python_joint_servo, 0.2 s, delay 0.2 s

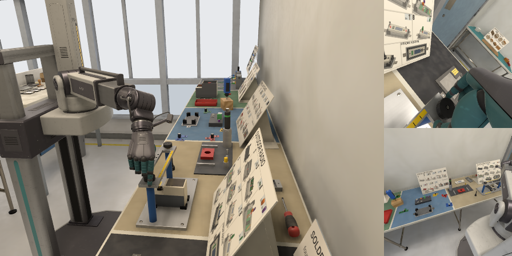R joints 43 91 118 -22 -61 39, 529 -509 168, -1 0 -100, 24 -97 -1, 24, tips 15 18 122, 15 77 123, 6 35 84, -9 31 77, -18 32 68. Torso joints 678. Base. Camera 767 -1233 587, -14 93 -34, 99 14 -3
arm.servo_j([0.745, 1.588, 0.118, -0.391, -1.067, 0.677])
arm.gripper.move(0.024)
arm.move_thumb(0.015, 0.018, 0.122)
arm.move_index(0.015, 0.077, 0.123)
arm.move_middle(0.006, 0.035, 0.084)
arm.move_ring(-0.009, 0.031, 0.077)
arm.move_little(-0.018, 0.032, 0.068)
torso.move(0.678)
base.move(0.000, 0.000, 0.000)

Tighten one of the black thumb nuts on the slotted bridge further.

arm.servo_j([0.901, 1.588, 0.123, 0.296, -1.014, -0.502])
arm.move_thumb(0.015, 0.017, 0.122)
arm.move_middle(0.006, 0.036, 0.086)
arm.move_ring(-0.008, 0.031, 0.077)
arm.move_little(-0.018, 0.032, 0.071)
